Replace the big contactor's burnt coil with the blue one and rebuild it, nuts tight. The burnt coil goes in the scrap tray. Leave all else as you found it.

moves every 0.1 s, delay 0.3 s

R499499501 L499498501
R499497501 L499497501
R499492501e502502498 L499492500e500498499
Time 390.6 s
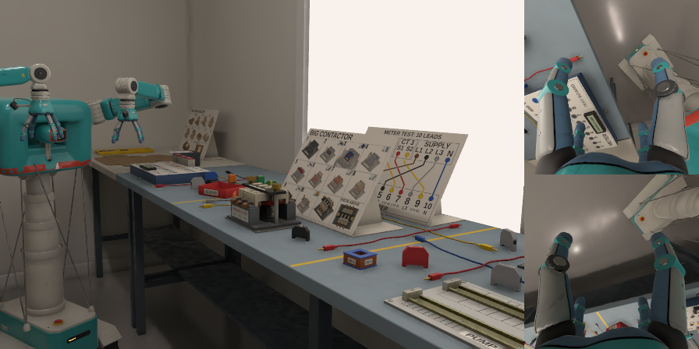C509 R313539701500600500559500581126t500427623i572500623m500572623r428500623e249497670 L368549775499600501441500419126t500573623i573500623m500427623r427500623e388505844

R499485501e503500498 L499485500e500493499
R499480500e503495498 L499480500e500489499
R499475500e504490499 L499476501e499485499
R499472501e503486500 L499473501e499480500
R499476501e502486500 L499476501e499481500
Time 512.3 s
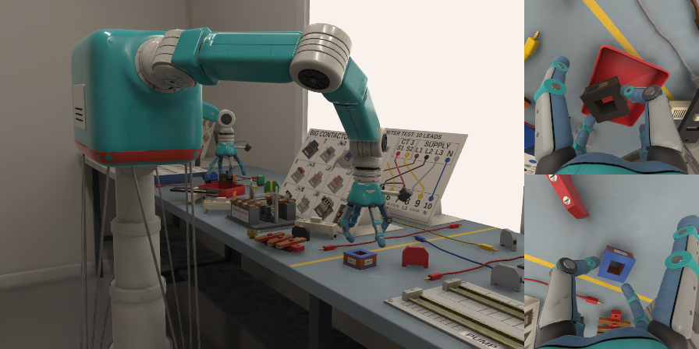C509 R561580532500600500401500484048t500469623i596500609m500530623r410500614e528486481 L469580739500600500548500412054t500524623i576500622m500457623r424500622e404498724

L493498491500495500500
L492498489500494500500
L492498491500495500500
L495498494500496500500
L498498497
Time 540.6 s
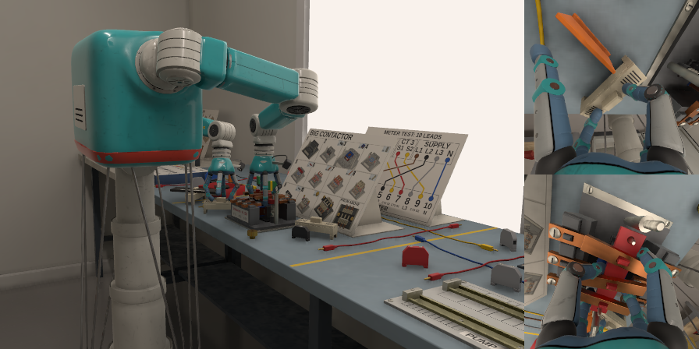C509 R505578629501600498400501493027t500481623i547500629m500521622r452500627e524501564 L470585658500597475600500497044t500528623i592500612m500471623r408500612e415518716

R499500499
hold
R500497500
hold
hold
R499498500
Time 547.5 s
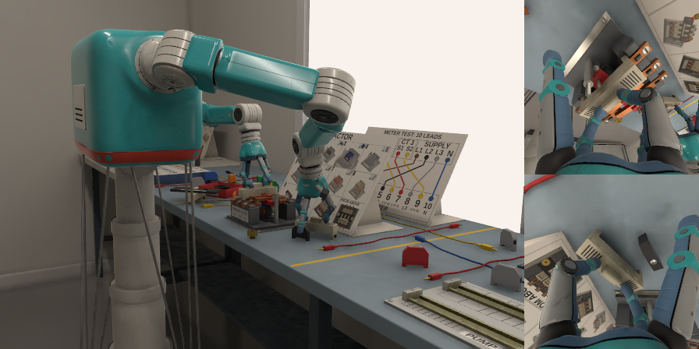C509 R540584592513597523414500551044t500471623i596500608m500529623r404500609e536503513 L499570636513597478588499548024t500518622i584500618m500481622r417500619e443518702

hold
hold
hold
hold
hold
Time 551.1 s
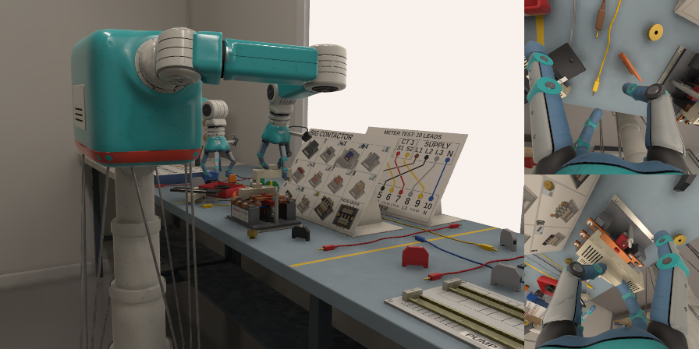C509 R510554620488597522411499454024t500482622i576500622m500519622r420500620e537488538 L465570680505600492600495501044t500529623i595500609m500471623r404500608e406501723

R500503499 L470508537504513502500
R500500499 L478506527503509501500
L486503516502505501500
L494500506
L499499501500501500500
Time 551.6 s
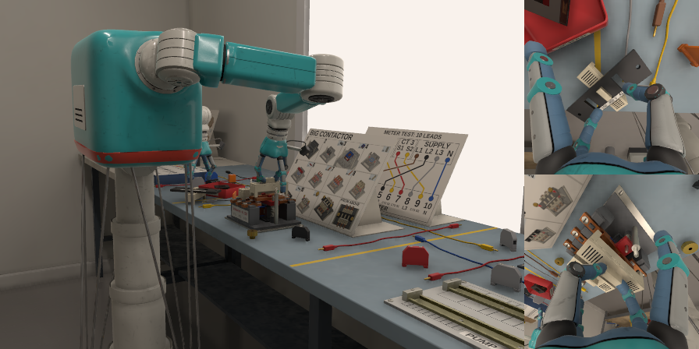C509 R509562621487597522413500451024t500482622i576500622m500519622r425500622e536493541 L447576703501600499597499474044t500529623i595500609m500471623r404500608e385489724

hold
hold
Lt500504501i502500498m500496501
Lt500524503i504500496m500476503r497500497
Lt500553495i507500493m500447495r494500494
Lt500564481i509500490m500433479r492500491
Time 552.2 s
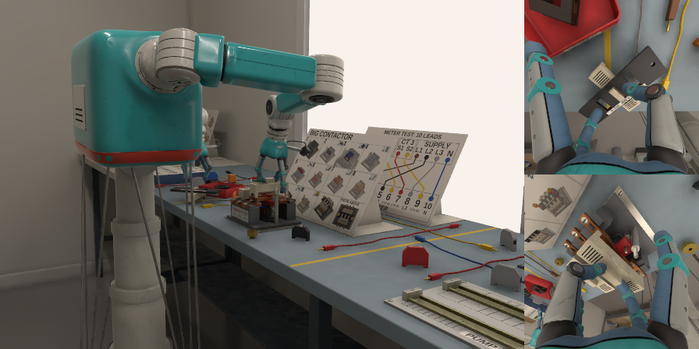C509 R509562621487597522413500451024t500482622i576500622m500519622r425500622e536493541 L445576705500600500596500472045t500529623i595500609m500471623r404500608e384488724

Lt500553473i508500491m500444472r493500492
hold
Lt500512488
hold
hold
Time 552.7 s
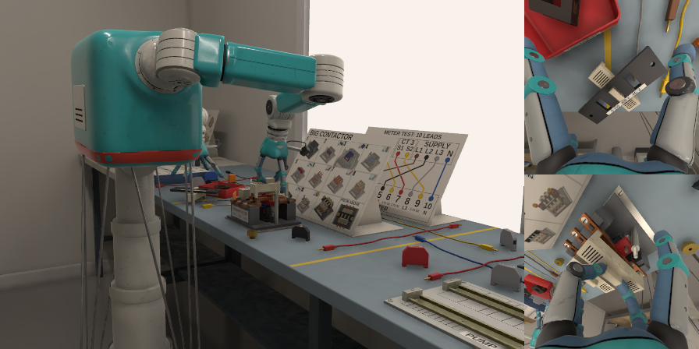C509 R509562621487597522413500451024t500482622i576500622m500519622r425500622e536493541 L445576705500600500596500472126t500601603i602500602m500399604r397500602e384488724

R499499500t500519489m500473484 L499500500t500499501i501500500m500499499r499500500
R499500500500501500500 L499503500t500496505i495500506m500504505r505500505
R499500499500502500500t500518490m500475485 L499505500t500499502i499500502m500499500r501500501
R499500499t500517491m500475486 L499505500t500495506i492500508m500507507r507500507
R500500499500501500500m500476486 L500504499t500501499i502500498m500498497r497500497
L500504499e503500501
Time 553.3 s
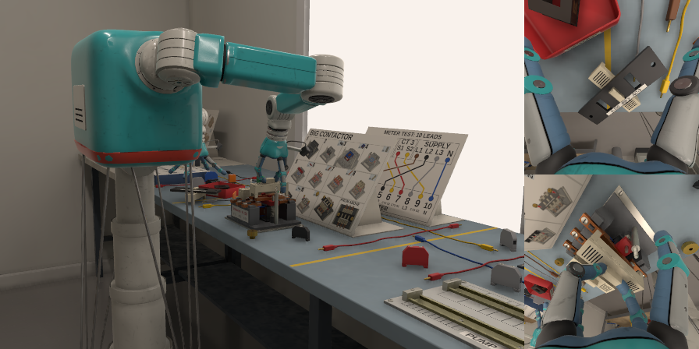C509 R509563621487597522412500452024t500482622i576500622m500519622r425500622e536494541 L445577705500600500596500472126t500602602i601500603m500399604r400500605e384489724

R499499500500501500500m500476487 L499504500
R499499500 L500504500
R499500500501501500500 L500504499m500496496
L499504500
R500500499500500500500 L499505500
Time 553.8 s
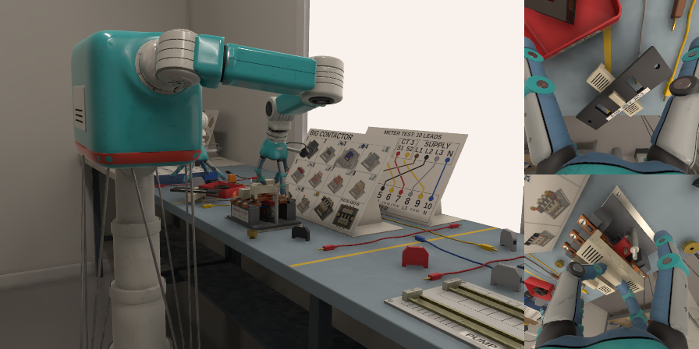C509 R509563621487597523412499453024t500482622i576500622m500519622r425500622e536494541 L445580705500600500596500472126t500602602i602500603m500401606r398500603e385490724

L499505500
R499500500 L499504500
L499504500
R499500499 L500505499
L500505499
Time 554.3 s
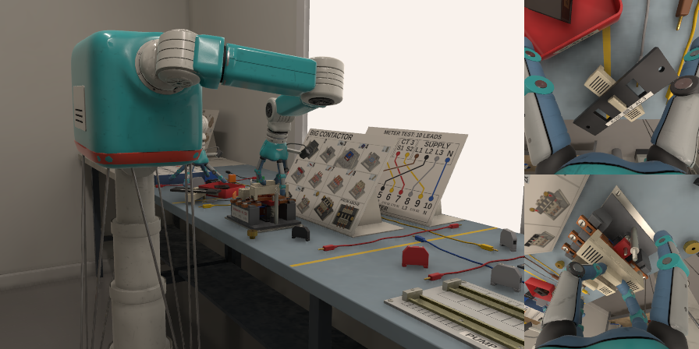C509 R509564621487596523411499454024t500482622i576500622m500519622r425500622e536495541 L445584705500600500596500472126t500603602i602500602m500398602r398500602e386492724

R500500499 L500504500
R500500500 L499504501
R499500500 L499504500
R499500500 L500504499
R499500499 L500504499
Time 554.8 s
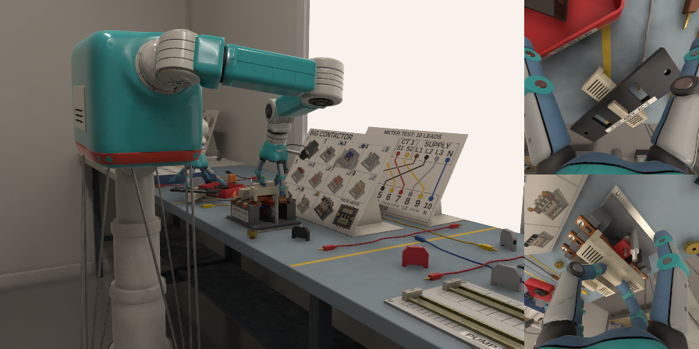C509 R509565621487596523411499454024t500482622i576500622m500519622r425500622e536495541 L445587705500600500596500472126t500603602i602500602m500398602r398500602e387494724

R499501499 L499503500
R499503499
R499504500
R499504500
R500504499
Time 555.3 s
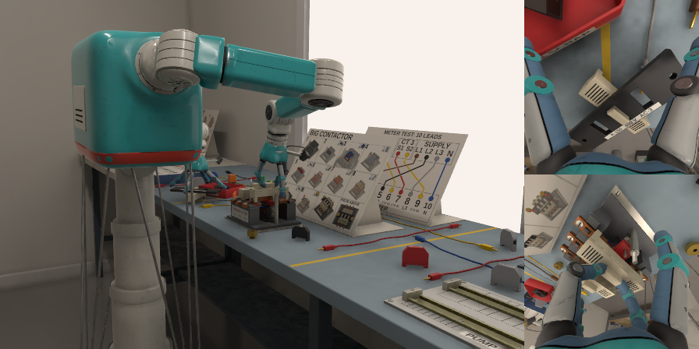C509 R509566621487596523411500454024t500482622i576500622m500519622r425500622e536496541 L445589705500600500596500472126t500603602i602500602m500398602r398500602e387496724

R499505499500498499500
R499506499m500478488
R500498499500500500500
Rm500480490
hold
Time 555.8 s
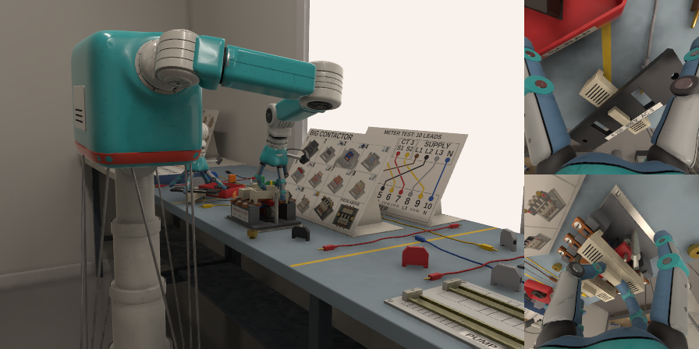C509 R509568621487596523412500453024t500480623i576500622m500517621r425500622e535497541 L445589705500600500596500472126t500603602i602500602m500398602r398500602e387496724

hold
Rm500478488
hold
R499497499500499499500
R499494499
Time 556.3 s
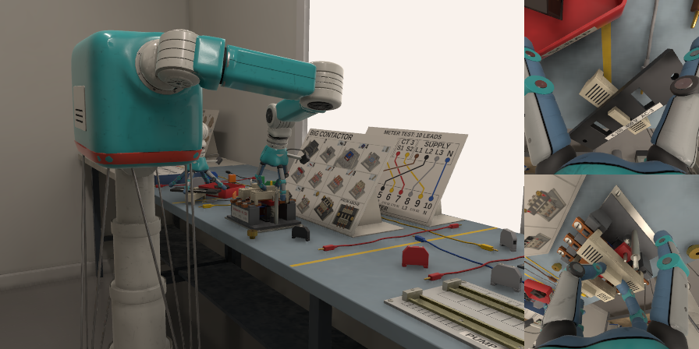C509 R509568621487596523412500453024t500481623i576500622m500519622r425500622e535497541 L445589705500600500596500472126t500603602i602500602m500398602r398500602e387496724

R499490499
R499489500
R499490500
R500493500
hold
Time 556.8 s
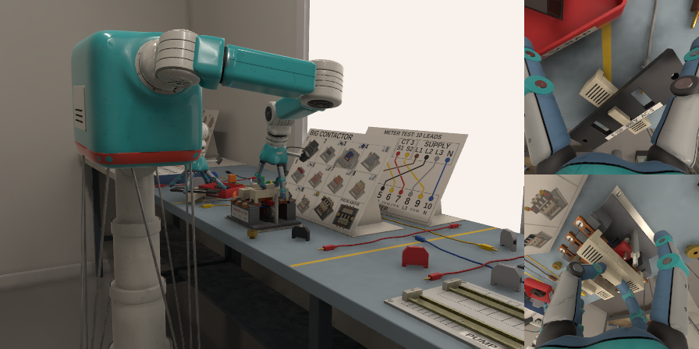C509 R509565621488597523412500452024t500481623i576500622m500519622r425500622e536495541 L445589705500600500596500472126t500603602i602500602m500398602r398500602e387496724

R500498499
hold
hold
hold
R499499500500501500500
R499501499501502500500
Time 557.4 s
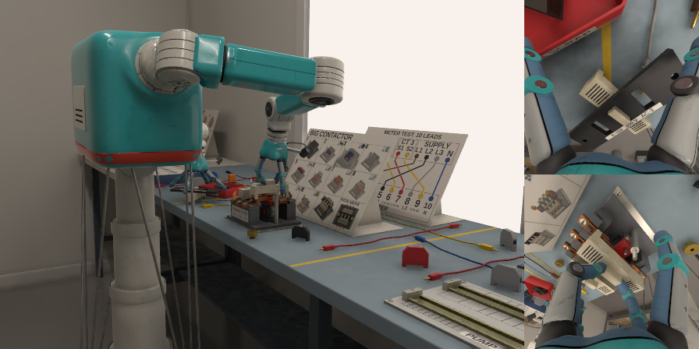C509 R509563621488597523412500452024t500481623i576500622m500519622r425500622e536495541 L445589705500600500596500472126t500603602i602500602m500398602r398500602e387496724

R499502499501502500500
R499503499
R499504500
R499504500
R499503499
R499503499
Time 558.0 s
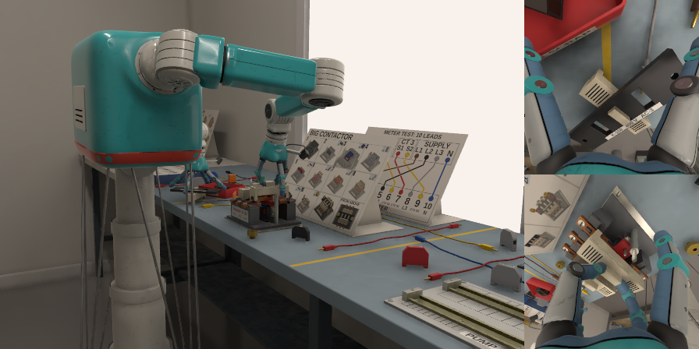C509 R509565621488596524411501454024t500481623i576500622m500519622r425500622e536496541 L445589705500600500596500472126t500603602i602500602m500398602r398500602e387496724

R499504500
R499504500501498500500
R499503499501497499500
R499504499500498499500
hold
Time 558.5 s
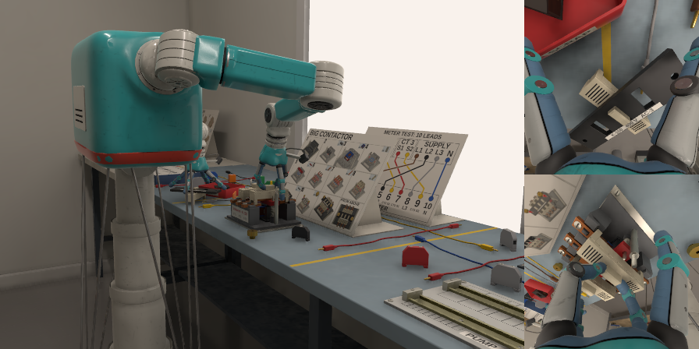C509 R509568621488596524411501454024t500481623i576500622m500518622r425500622e535498541 L445589705500600500596500472126t500603602i602500602m500398602r398500602e387496724

R499498500500500500500
R500498499
hold
hold
R499499500
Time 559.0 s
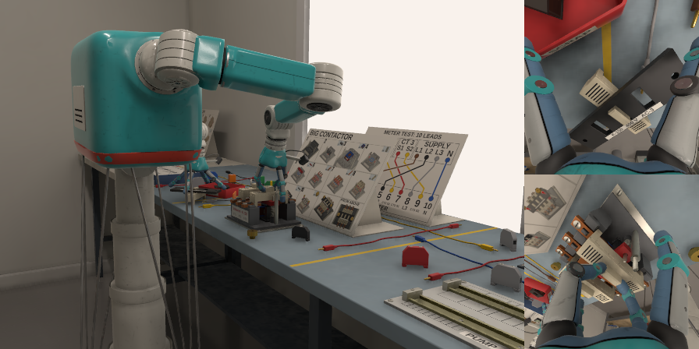C509 R509569621488596525412502452024t500481623i576500622m500519622r425500622e535498541 L445589705500600500596500472126t500603602i602500602m500398602r398500602e387496724

hold
Lt500499502i499500501m500501501r501500501
Lt500489508i490500508m500510508r510500508
Lt500488509i488500509m500512509r512500509
Lt500494503i487500509m500513509r513500509
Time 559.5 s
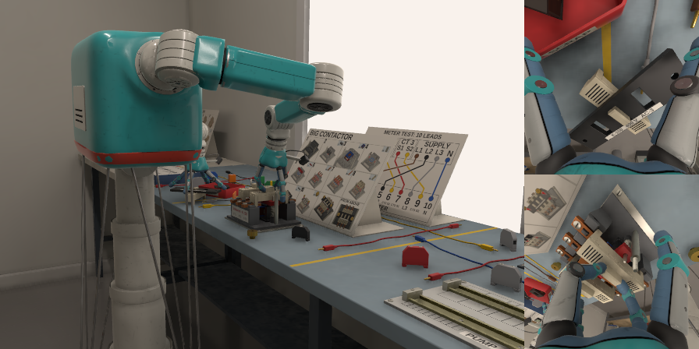C509 R509569621488596525412502452024t500481623i576500622m500519622r425500622e535498541 L445589705500600500596500472126t500602602i602500602m500398602r398500602e387496724

Lt500510491i487500509m500499500r513500509
Lt500513487i488500508m500497498r512500508
Li488500508r512500508
Li488500507m500496496r512500507
Li489500505m500492492r511500505
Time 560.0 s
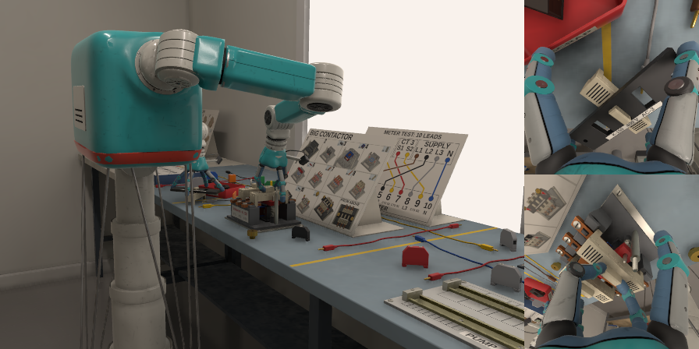C509 R509569621488596525412502452024t500481623i576500622m500519622r425500622e535498541 L445589705500600500596500472126t500600605i584500616m500403608r416500616e387496724

Li489500503r507500502
Li490500502r497500499
Li487500501
Li488500500r494500498
Li489500500
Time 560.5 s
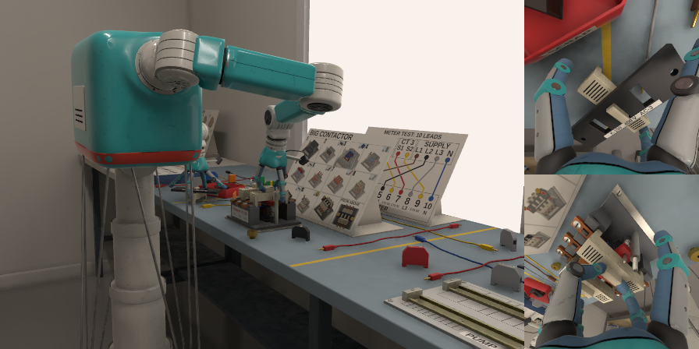C509 R509569621488596525412502452024t500481623i576500622m500519622r425500622e535498541 L445589705500600500596500472126t500604600i569500623m500397602r428500622e387496724

Li489500499
Li489500500
Li488500500
Lt500499501i498500500m500500501r504500502
Lt500495506i489500500m500507507r515500506
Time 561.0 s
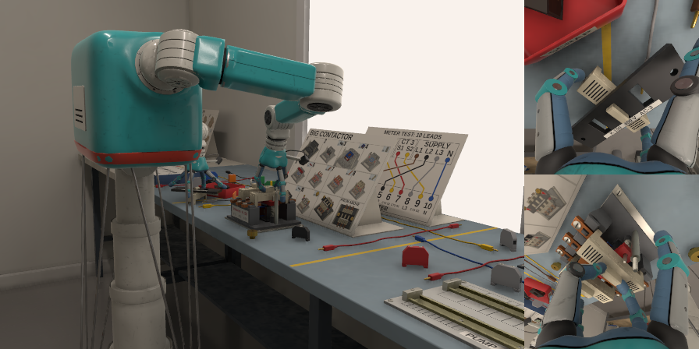C509 R509569621488596525412502452024t500481623i576500622m500519622r425500622e535498541 L445589705500600500596500472126t500604600i552500623m500397601r421500620e387496724

Lt500491510i480500497m500514513r527500508
Lt500489511i473500495m500517514r533500507
Lt500491508m500515512
Lt500494505m500512509r531500506
Lm500512508
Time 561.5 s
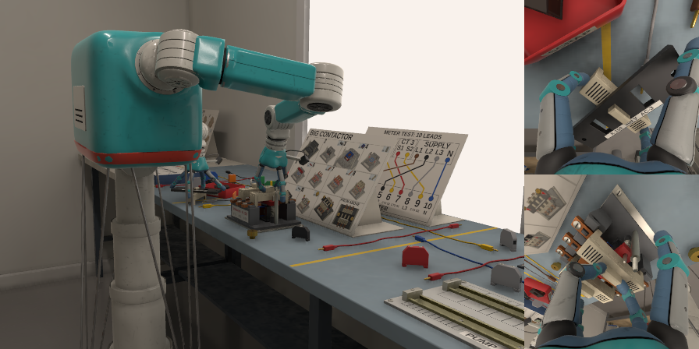C509 R509569621488596525412502452024t500481623i576500622m500519622r425500622e535498541 L445589705500600500596500472126t500597608i547500623m500407611r426500622e387496724

hold
Li472500495
hold
Lt500496503
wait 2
Rt500516491m500480489 L499490500m500511507
Rt500508497m500490496 L501480498
Rt500499500m500500501 L511472486500504500500t500497503i472500494m500510507r531500506
R500497499t500498500m500502500 L521469473500508500500
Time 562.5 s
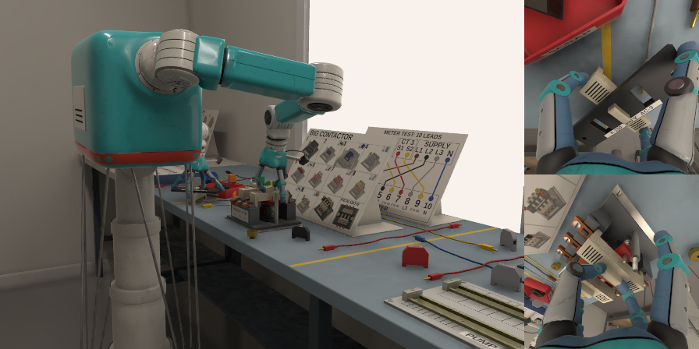C509 R509569621488596525412502452024t500481623i576500622m500519622r425500622e535498541 L445589705500600500596500472126t500595609i547500623m500408612r427500622e387495724

R500488499t500497500m500503500 L530472462500511500500
R499478497499500500500t500497499m500504499 L535477457500513500500
R495477487497500499500t500494500i508500496m500507500r492500496 L536479454500514500500
R491484473495500497500t500494500i514500492r488500494 L536479454500514500500m501510507e552513494
R486497460492499496500i514500492m500505501r485500491 L537479453500514500500m501510507e556510490
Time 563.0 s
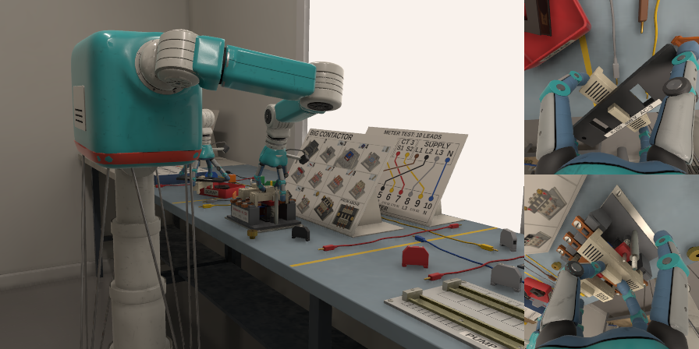C509 R509567621488596525412502452029t500478623i576500622m500521623r425500622e536497540 L453576695500600500593500462126t500595609i547500623m500408612r427500622e393495724

R483510452490499495500i513500491r487500491 L537480453500513500500t501497502e557509485
R482516449490500495500r490500493 L536480454500513499500t501497502e556506480
R483518450490500495500i506500495m500501500 L536479454499514499500t501497502m501509506
R486528459492499496500i504500497r496500497 L536479454499514500500t501497503m501509507
R489537470494499497500 L536479454500513500500m501509506
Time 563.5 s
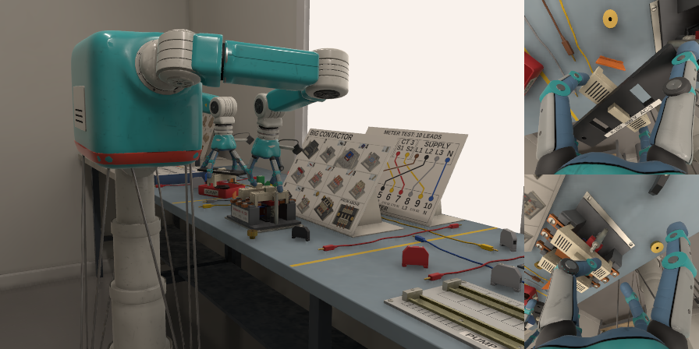C509 R503564601495599512413501451043t500472623i591500613m500528623r409500613e538491533 L476565667500600500578500437126t500596609i547500623m500408612r427500622e428502717

R493535484 L537479454500513500500t501497502m501509506
R498526495 L536482455500514500500t501497502m501509506
R499513499499500500500 L533495458500513499500t501497502m501508506
R499503500 L528509464500511499500t501497503m501508506
L516518479t501497503m501508506
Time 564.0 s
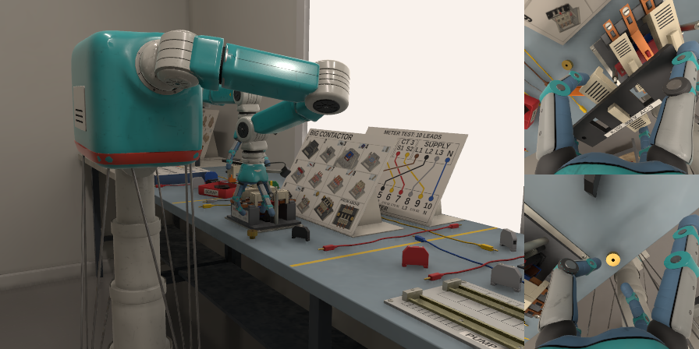C509 R497581585500600501413500450043t500472623i596500609m500528623r404500609e537501530 L496555642500600500559500419126t500596609i547500623m500408612r427500622e456500698

L505521493t501497503m501509506r532500506
L499515500t501498502m501508506
L498506500t501498502m501508506
L499501500500501500500t501498502m502508506
Lt501498502m502508506
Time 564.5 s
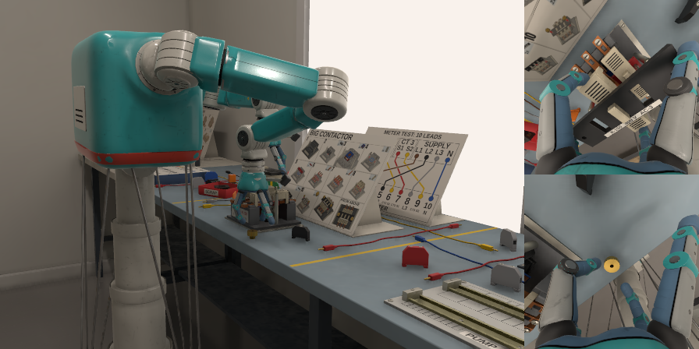C509 R497583585500600500413500450043t500472623i596500609m500528623r404500609e536502531 L506562629500600500548500412126t500596609i547500623m500408612r427500623e463504688

L499498500t501498502m502508505
Lt501498502m502507505
Lt501498502m502507505
Lt501498502m502507505
Rt500499500 Lt502498502m502508506
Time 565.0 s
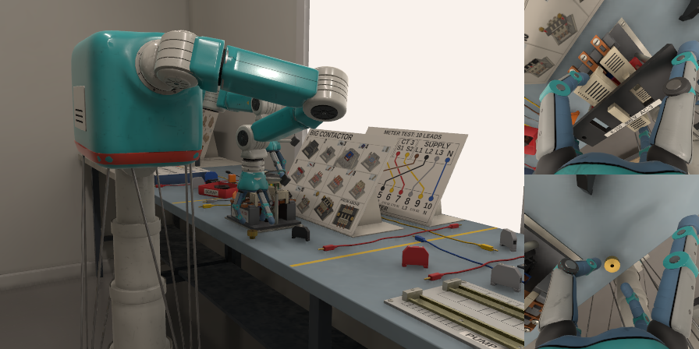C509 R497583585500600500413500450043t500472623i596500609m500528623r404500609e537502531 L506563629500600500548500412126t500596609i547500623m500408612r427500623e463504688

Rt500493502i497500502m500507502r503500502 Lt502498502i472500495m502508506
Rt500479505i490500508m500521504r511500508 Lt502498502m502507506
Rt500467503i482500512m500535502r518500512 Lt502498502m502507505
Rt500464498i480500511m500537498r520500511 Lt502498502m502507505
Ri484500508m500527496r515500508 Lt502498501m502506504
Rt500486496 Lt502498502m502505504
Lt502497502m503505503r531500505
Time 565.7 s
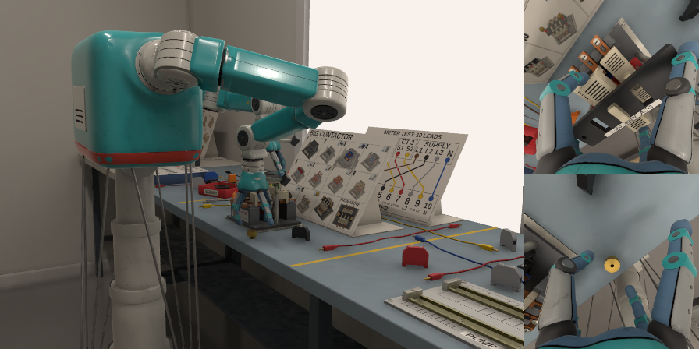C509 R497583585500600500413500450092t500447628i585500617m500552627r415500617e537502531 L506563629500600500548500412126t500596609i548500624m500408612r428500623e463504688

Ri499500501 Lt502497502i471500494m503505503
Lt502497502m503505503
Rt500505500i495500500m500496500r505500500 Lt502497502m503505503
Rt500513500i488500500m500488500r513500500 L499499501501499500500t502497503m503504503
Ri488500500 L499500502502499501500t502497503m503504503
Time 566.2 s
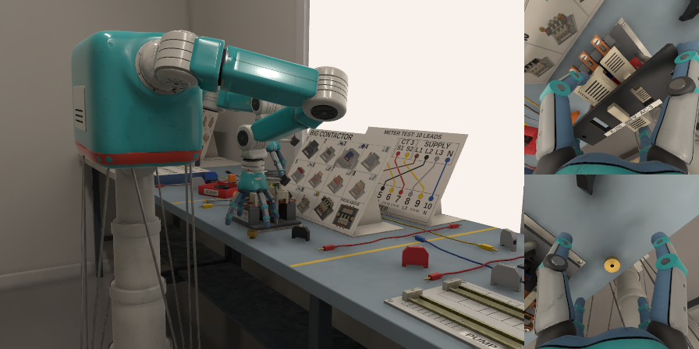C509 R497583585500600500413500450126t500427623i573500623m500572623r427500623e537502531 L506563629500600500548500412126t500596608i548500624m500408612r428500623e463504688

Rt500510500i489500500m500489500r511500500 L499502501502499501500t503497503m503504503
Rt500507500i489500500m500489500r511500500 L499503500t503497503m503504503
Rt500505500i489500500m500489500r512500500 L499503499t503497502m503504502
Rt500505500i489500500m500489500r512500500 L499503499t503497502m503504502
Rt500505500i489500500m500489500r512500500 L499504499t503497502m504503502
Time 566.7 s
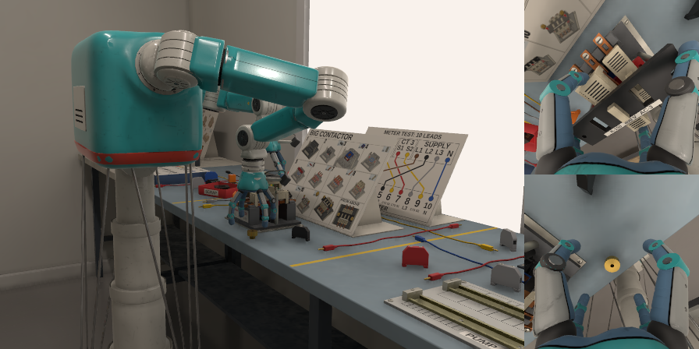C509 R497583585500600500413500450105t500441623i559500623m500559623r441500623e537502531 L506564630499600502549503413126t500596609i548500624m500408612r428500623e463505687

Rt500507500i489500500m500489500r512500500 L499504500t503497503m504503502
Rt500508500i488500500m500489500r512500500 L499503500t503497503m504503502
Rt500509500i488500500m500488500r512500500 L499503500t503497503m504503502
Rt500509500i488500500m500488500r507500500 L499503499t503497502m504503502
Rt500510500i494500500m500494500r505500500 L500503499t503497502m504503502
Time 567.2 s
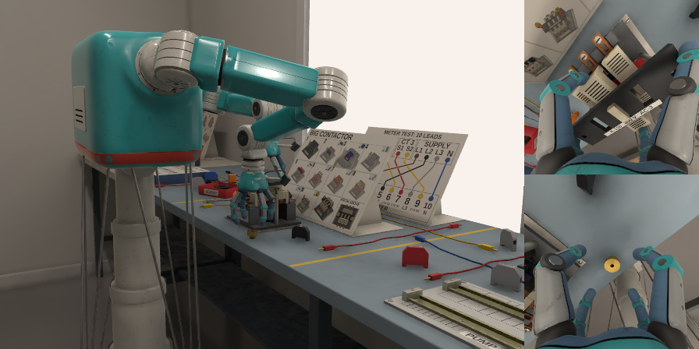C509 R497583585500600500413500450080t500450623i543500623m500543624r458500623e537502531 L506567630499600502549502413126t500596609i548500624m500408612r428500623e463506687

Rt500512500i495500500m500495500r504500500 L499504500t503497502i470500494m504503502
Rt500504500i497500499m500497499 L499504500t503497503m504503502
Rt500505499i489500497m500489497r511500497 L499503500t503497503m504503502
Rt500504500i499500500m500499500r501500500 L499503499t503497503m504503502
Rt500506499i494500499m500494499r506500499 L499503499t503497503m504502502r530500505
